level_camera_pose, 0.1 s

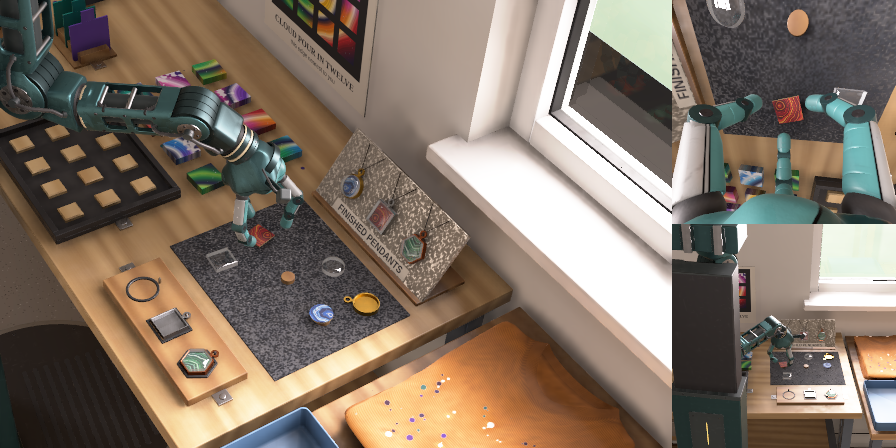R -27 1262 1304, 15 99 -2, -99 14 -8, 59, tips 0 -38 152, 33 19 152, -33 19 153. Base. Camera 1300, 5 69 72, 100 -7 0
R493815576515599498401514492059t500500500i500500500m500500500 B500500500

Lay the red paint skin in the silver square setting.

R493820576502600500400502492059t500501500
